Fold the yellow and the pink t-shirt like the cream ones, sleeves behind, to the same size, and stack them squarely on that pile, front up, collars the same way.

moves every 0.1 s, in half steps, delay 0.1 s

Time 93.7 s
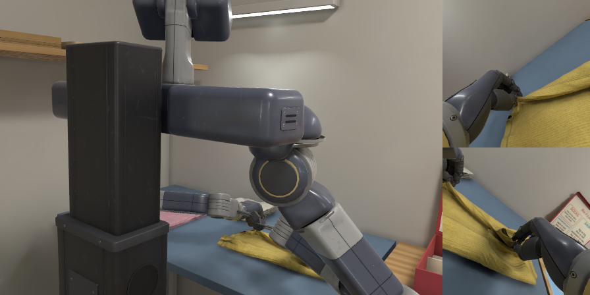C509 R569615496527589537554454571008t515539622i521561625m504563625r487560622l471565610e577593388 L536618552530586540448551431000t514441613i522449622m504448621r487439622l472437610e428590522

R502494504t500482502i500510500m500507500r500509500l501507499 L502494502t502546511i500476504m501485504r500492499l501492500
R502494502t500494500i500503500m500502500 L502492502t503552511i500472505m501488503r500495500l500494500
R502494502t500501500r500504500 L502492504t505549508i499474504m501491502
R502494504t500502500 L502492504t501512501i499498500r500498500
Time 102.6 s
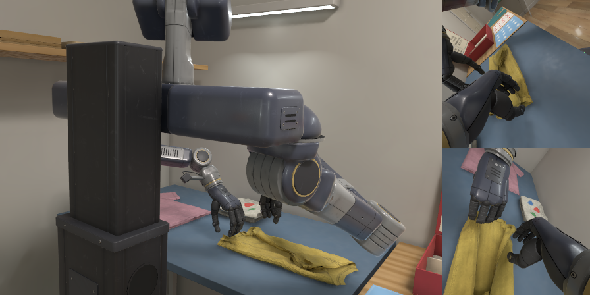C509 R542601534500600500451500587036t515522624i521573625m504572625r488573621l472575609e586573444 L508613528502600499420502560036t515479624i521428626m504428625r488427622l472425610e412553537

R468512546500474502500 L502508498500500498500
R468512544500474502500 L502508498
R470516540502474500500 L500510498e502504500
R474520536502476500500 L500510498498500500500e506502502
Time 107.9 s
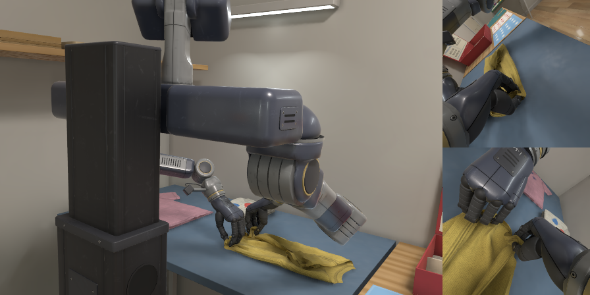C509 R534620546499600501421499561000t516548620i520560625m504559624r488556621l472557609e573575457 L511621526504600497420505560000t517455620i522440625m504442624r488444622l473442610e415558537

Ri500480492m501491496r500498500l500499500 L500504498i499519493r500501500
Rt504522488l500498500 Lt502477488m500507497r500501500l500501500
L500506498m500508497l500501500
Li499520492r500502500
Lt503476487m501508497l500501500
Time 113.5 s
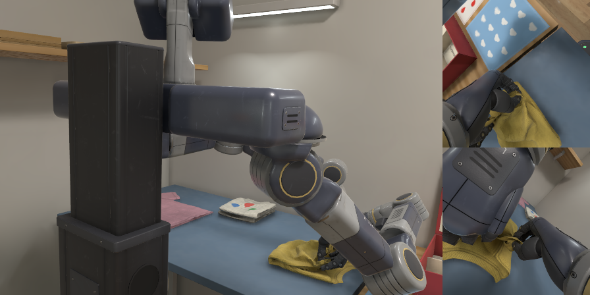C509 R587613506471593522426463557000t517549620i525559626m504557625r488553621l472555609e586587418 L571613480460587530431450553000t516453621i520440626m504443625r488449622l472448610e508536514

hold
Rt503521488i494481492m501491496r500499500
hold
Rt503521488
Ri498480491 L496498502
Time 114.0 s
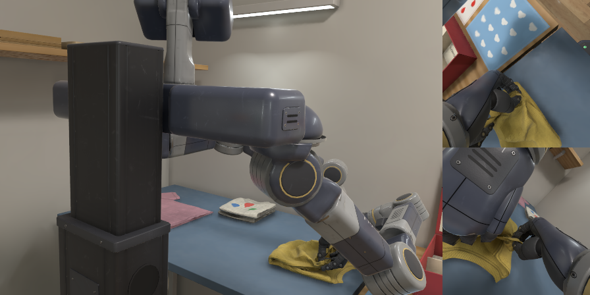C509 R587613506471593522426464557000t516550620i521559626m504557625r488552621l472554609e586587418 L571612480460587530431450553000t516453621i520440626m504443625r488449622l472448610e508536514

R496498500m501490496
hold
Rt503522488
Rl500499500
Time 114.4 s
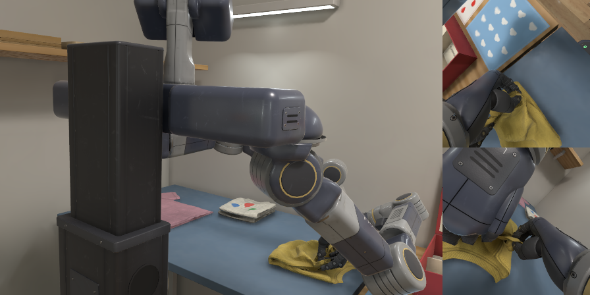C509 R587613506471593522426464557000t517550620i524559626m504557626r488552621l472554609e586587418 L571612480460587530431450553000t516453621i520440626m504443625r488449622l472448610e508536515

Ri496479491
Rr500499500
Rt503522487m501489495
hold
hold
hold
hold
L496498500
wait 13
R500500498 L498500498
R502500496 L500502496
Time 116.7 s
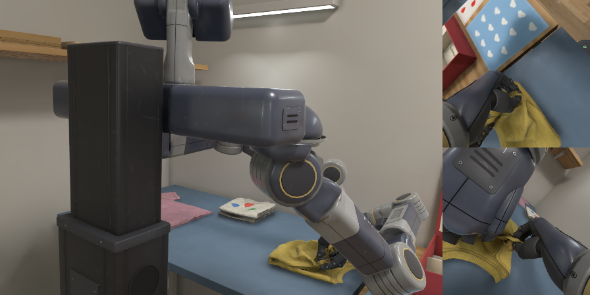C509 R587613506471593522426464557000t516550620i523559626m504557626r488551621l472553609e586587418 L571612480460587530431450553000t516453621i520440626m504443625r488449622l472448610e508536515

R504500496 L502502494
R506502494 L504502494498500498500
R508502494502500502500 L504502494
R508502494 L504502494498500496500
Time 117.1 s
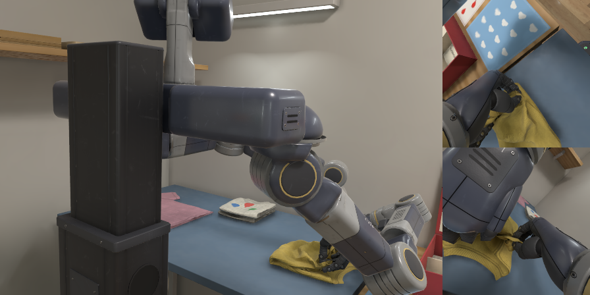C509 R589613505470593523426463556000t516550620i523559626m504557626r488551621l472553609e586587418 L572613479461587529431451553000t516453621i520440626m504443625r488449622l472448610e509537514

R506504494 L504502494
R506504494 L502502494
R506502494 L504502492498500498500
R506502494 L504504492
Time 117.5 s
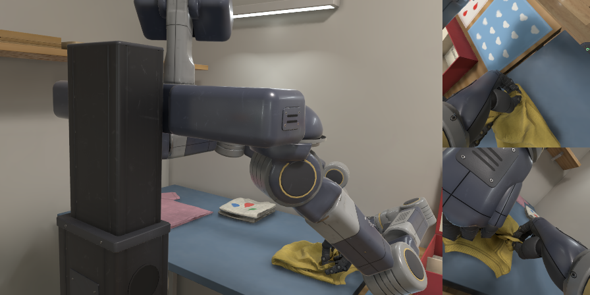C509 R591615504470593523426462556000t516550620i523559626m504557626r488551621l472553609e586586418 L574614478462588528430453554000t516453621i520440626m504443625r488449622l472448610e509538513

R506502494 L502502494500500498500
R504500496 L500502496500500498500
hold
hold
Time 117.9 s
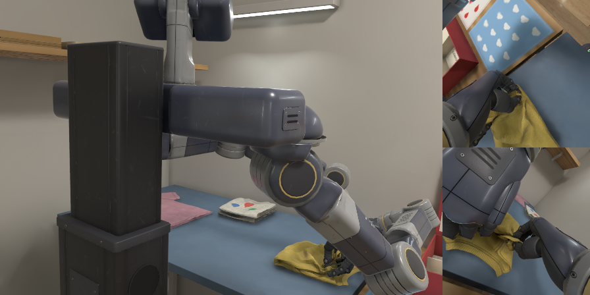C509 R592615503470593523426462556000t516550620i523559626m504557626r488551621l472553609e587586418 L575615477463589528430454554000t516453621i520440626m504443625r488449622l472448610e509539512

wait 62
R496496500 L496496500
R494496502t502516491i497483493m500492496r500503501l500502501 L496494502t503481490i500518493m501507497r500498500l500497500
R492494504t500497499i498495497m500501498r499509501l500508501 L494494502t501499499i500506497m500498499r500492500l498490500
R492494504t499479504i498507499m500510500r500516501l500512500 L494496502t499518503i500493499m500489500r500488500l499486500
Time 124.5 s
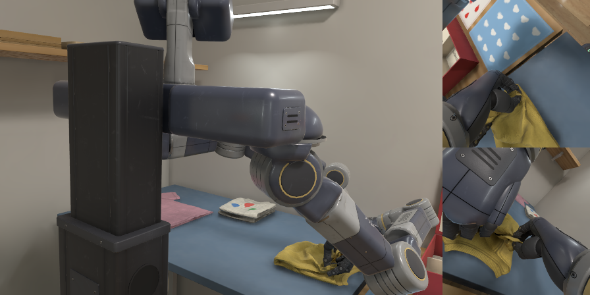C509 R592614504470593523426462556000t516550620i522559626m503558625r488554622l472556610e587586418 L574614477463589528430454554000t517454621i522440626m504443625r488447622l472444610e509538513

R492494504t499474505i499510500m501512500r500512500l500514500 L494494502t498523503i499490499m500487500r500484500l500488500
R492494502t500473504i499511500m500511500r501508499 Lt499524503i500489500m500489501l501491500
R494494502t500488501i500506500m500505500r500505499l500507500 L496494502t499511501i500494500m500495500r500493500l501493500
R494494504t500497500m500501500 L494494502t500503500i500499500m500499500
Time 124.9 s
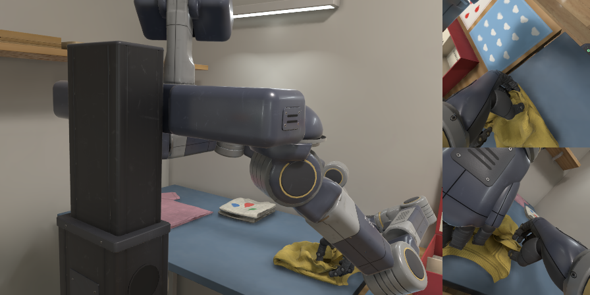C509 R591613505470593523426462556033t515522624i521570625m504570625r488567621l472570610e587586418 L574613478463589528430454554032t515477624i521430625m504430625r488431622l472430610e509538514

R492494504t500502500 L494494502t500499500
R492494502i500499500 L496494502
R498488498 L500488498t500499500
R504482496 L502478494
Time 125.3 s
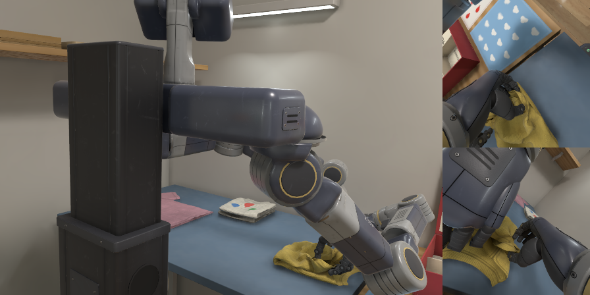C509 R590611505470593523426462556030t515524624i521569625m504570625r488570621l472572610e587586418 L574611478463589528430454554031t515476624i521431625m504430625r488430622l472428610e508537514

R506476494 L504470492498500498500
R506472492 L504468494
R502470494498498496500 L500468498496498492500e488482514
R498472500494496492500 L496470498490496486500e480484528
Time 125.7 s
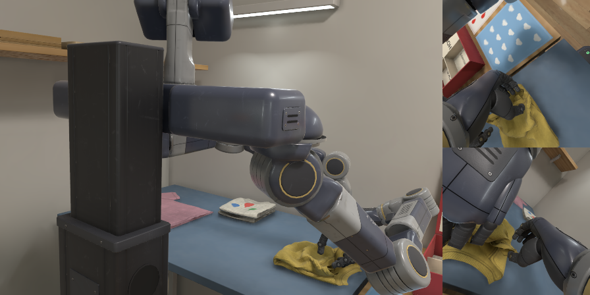C509 R592606504471593522426463556030t515524624i521569625m504570625r488570621l472572610e588584418 L575605477466590526428457554031t515476624i521431625m504430625r488430622l472428610e507534515

R498474504492496488500 L490472502488494484500e470488538
R498476506492494488500 L486474502488494484500
R498476506492494488500 L484478502488494484500
R498478508490496488500 L482482504488494484500
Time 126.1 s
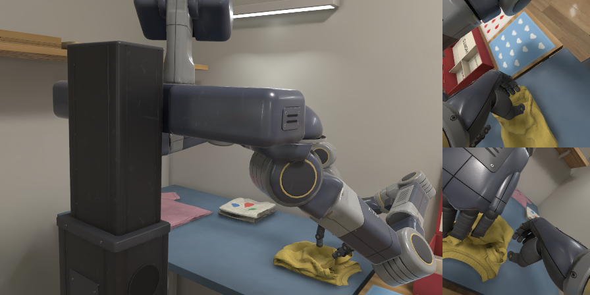C509 R592601505479597515421474555030t515524624i521569625m504570625r488570621l472572610e592579421 L573600477477596516421472554031t515476624i521431625m504430625r488430622l472428610e500531524

R500480510492496488500 L478484506490496486500
R500484510492494488500 L474488506490496486500
R498490508494494490500 L476492506492496488500
R498492506496498492500 L480496506494498492500e474500520
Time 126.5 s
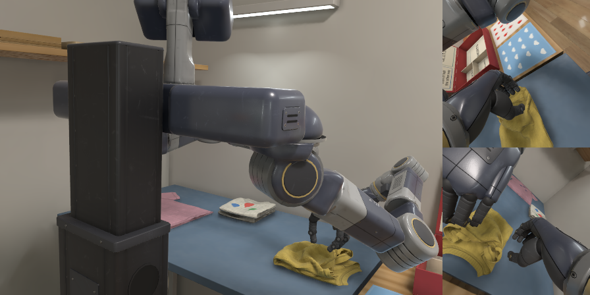C509 R593598507487599509417484553030t515524624i521569625m504570625r488570621l472572610e594574425 L569598478487599509417484553031t515476624i521431625m504430625r488430622l472428610e491532532

L488498502496498496500
R498498500
hold
L498500500
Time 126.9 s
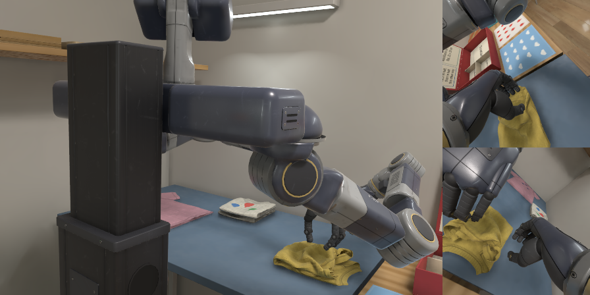C509 R593598507488599508416486553030t515524624i521569625m504570625r488570621l472572610e594573426 L568598478489599507416487553031t515476624i521431625m504430625r488430622l472428610e489531533

R498498500
hold
R496494500e506488502 L496494500
R496482498e506474502 L496482498e500484500
R498464498e502462504 L498466498e502466500
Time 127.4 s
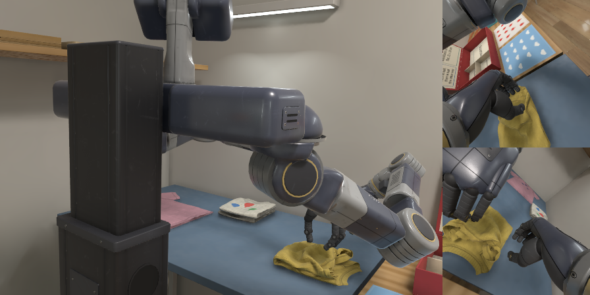C509 R593597507488599508416486553030t515524624i521569625m504570625r488570621l472572610e595570425 L568597478488599507416486553031t515476624i521431625m504430625r488430622l472428610e489529533

R498452500e500454506 L498452500e502458500
R496448500e502450506 L496446500e500456500
R496448500e502450506 L496448500e500456500
R498452498e500454506 L498454500e500458500
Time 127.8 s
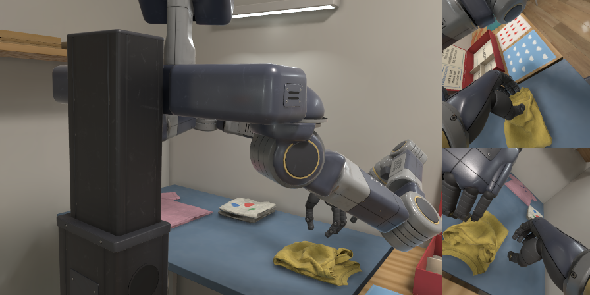C509 R593586508488599508416486553030t515524624i521569625m504570625r488570621l472572610e595560425 L568586478488599507416487553031t515476624i521431625m504430625r488430622l472428610e489519533

R498464498e498458504 L498466500e502462500
R496482500e498476504 L498482498e502478498
Re500492504
L496500500
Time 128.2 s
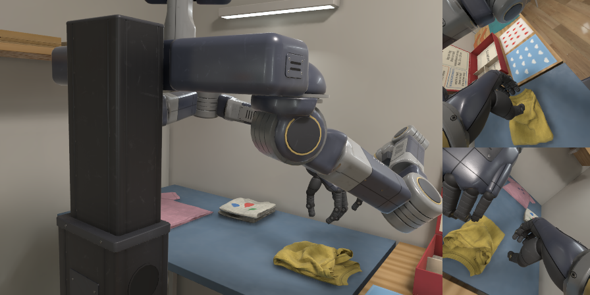C509 R593580507488599508416486553030t515524624i521569625m504570625r488570621l472572610e594555425 L568580478488599507416486553031t515476624i521431625m504430625r488430622l472428610e489513533

hold
hold
hold
B504505500
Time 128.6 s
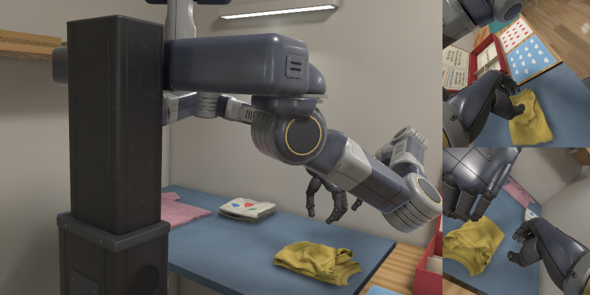C509 R593580508488599508417486553030t515524624i521569625m504570625r488570621l472572610e595555425 L568580478488599507416486553031t515476624i521431625m504430625r488430622l472428610e489513533

B513515499
R496500504 B522525499
B525529499
B521525499
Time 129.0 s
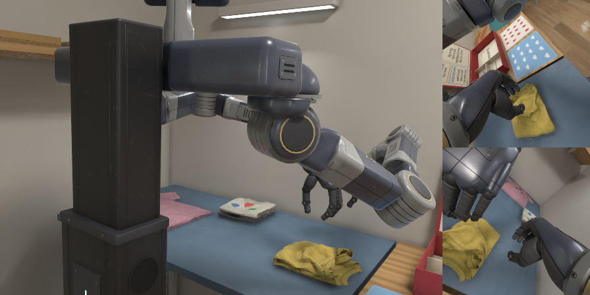C509 R591581520488599508417486553030t515524624i521569625m504570625r488570621l472572610e592554438 L565580490488599507416486553031t515476624i521431625m504430625r488430622l472428610e486514545

B511513499
hold
hold
hold
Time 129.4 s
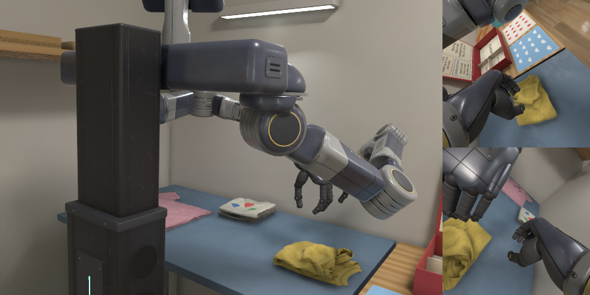C509 R590580523489599508417486554030t515524624i521569625m504570625r488570621l472572610e591555440 L564580493489599507416487553031t515476624i521431625m504430625r488430622l472428610e486513549

hold
hold
hold
hold
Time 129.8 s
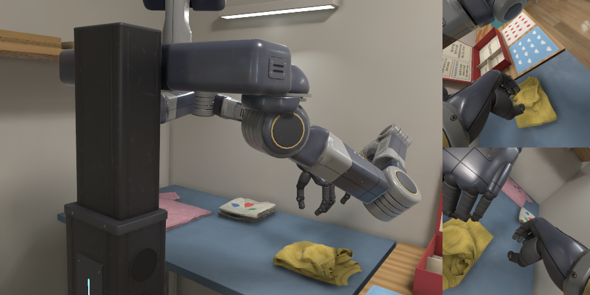C509 R590581524488599508417486554030t515524624i521569625m504570625r488570621l472572610e591555441 L564580495488599507416487553031t515476624i521431625m504430625r488430622l472428610e486513549

hold
hold
R496500500t500498500i500502500m500502500r500502500l501502500 L496500500500498500500t500502500i500497500m500498500r500497500l500498500
Rt500497500i500503500m500503500r500503500l501503500 L492500504500494500500t500503500m500497500l500497500
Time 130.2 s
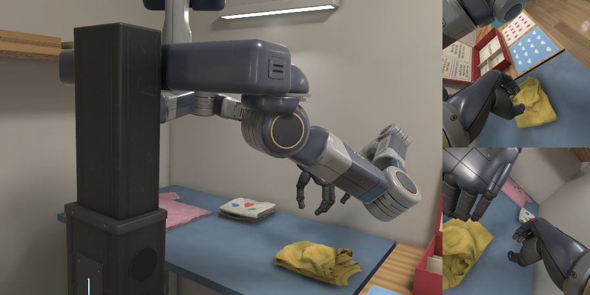C509 R590580523488599508417486554031t515524624i521569625m504570625r487570621l472572610e591555441 L564580494488599507416486553031t515476624i521430625m504430625r488430622l472428610e486513549

R494502502498500500500 L488500504498490498500
R492504500 L486500502498486498500m500499500
R490506500498498498500 L484500502500484500500
R490506502498498498500 L484500502500482500500
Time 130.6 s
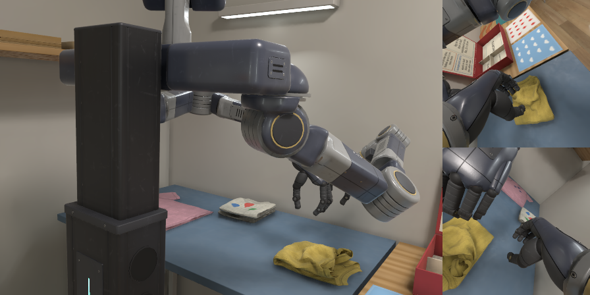C509 R589582523489599507416487553036t515521624i521572625m504572625r487572621l473575610e591555441 L562581494488599505411487544036t515479624i521428625m504427625r487427622l472425610e484511550

R490506502496498500500 L482502504498478498500
R490508502 L478504506498476498500e486482506
R488508502496498498500 L476504506498476498500e486476504
R486510502496498498500 L476504504498474498500e488478502
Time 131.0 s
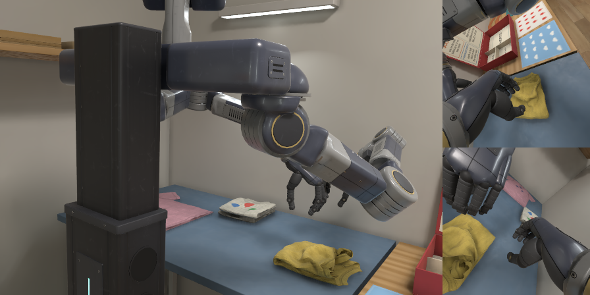C509 R587584524489599504416489552036t515521624i521572625m504572625r487573621l473575610e590555443 L558582496489599502405489528036t515479624i521428625m504428625r487427622l472425610e481507552

R486510502496498500500 L478504504498470498500e490484502
R486510502496498500500 L478504506500470498500
R486510502496498498500 L478506506498470498500
R488510502496498498500 L478506504498470498500
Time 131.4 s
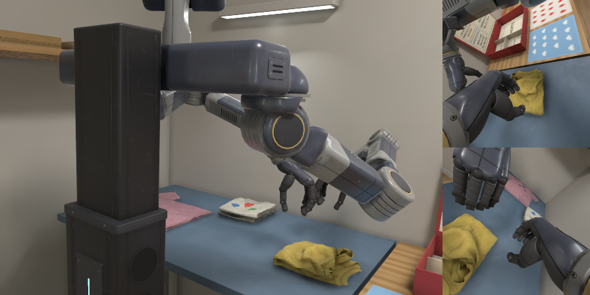C509 R584587524490599500415491551036t515521624i521572625m504572625r487573621l473575610e590556444 L553583497491600498400491503036t515479624i521428625m504428625r487427622l472425610e479504552

R488510502 L480506504498470498500
R486510500496500500500 L480506506498468500500
R486510500494498500500 L482508504498468500500e504498498
R488512502496498498500 L484508504498470498500
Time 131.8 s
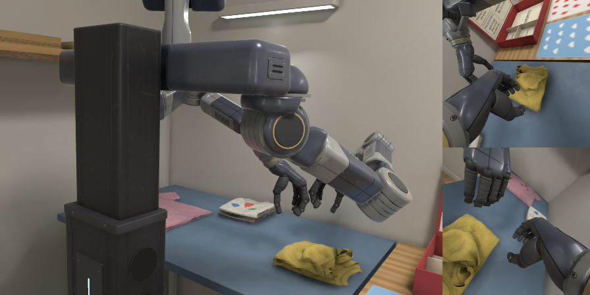C509 R582589525490599497414493551036t515521624i521572625m504572625r487573621l473575610e589556445 L550585498493600495402492482036t515479624i521428625m504428625r487427622l472425610e479504552

R488512502496498498500 L484508504498470498500
R486510500496498500500 L484508504498470498500
R486510500496498500500 L486508502498470498500
R488512500496498498500 L488508502498470500500e516504490
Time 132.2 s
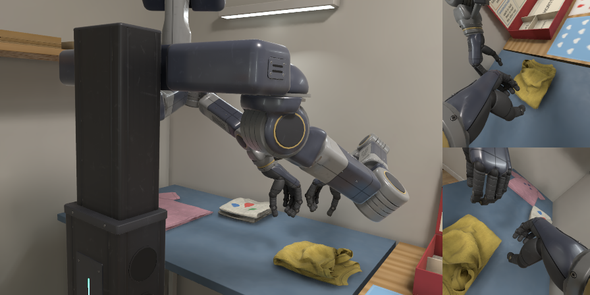C509 R580592525490599494413495550036t515521624i521572625m504572625r487573621l473575610e588557447 L547587499496600492409493459036t515479624i521428625m504428625r487427622l472425610e480507552

R488512500496498498500 L492508502500470500500e518508492
R488512500496498500500 L492508504500468498500e516516494
R488512498496500500500 L492508502498470498500e514512494
R488510498496500498500 L492510502498470498500e516510492
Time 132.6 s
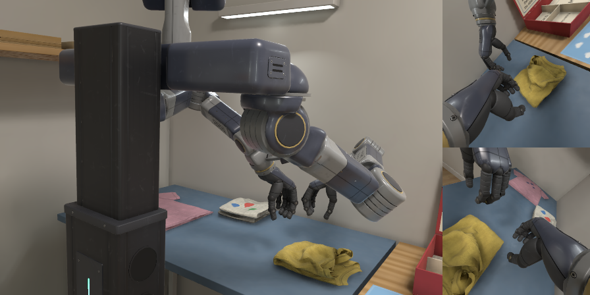C509 R578595525491599490413497549036t515521624i521572625m504572625r487573621l473575610e587558448 L546588500499599490421493439036t515479624i521428625m504428625r487427622l472425610e484509550

R488510500498498498500 L494510502500470498500
R486510500498498500500 L494510502500470498500
R486512498496498500500 L494510502500470498500
R488512498496498498500 L494510504500470498500
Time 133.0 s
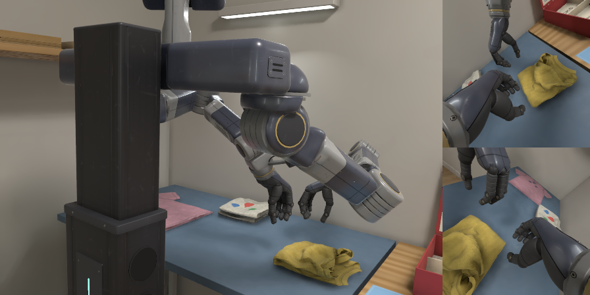C509 R575598525492599488412499548036t515521624i521572625m504572625r487573621l473575610e586558449 L545591500503599490437494422036t515479624i521428625m504428625r487427622l472425610e488512548

R488512498 L494512504498470498500e516514488
R486510498498498498500 L494512502498470496500e514514490
R488510498496498498500 L494512500500470496500e518518486
R488510498 L496512502500468498500e518520486
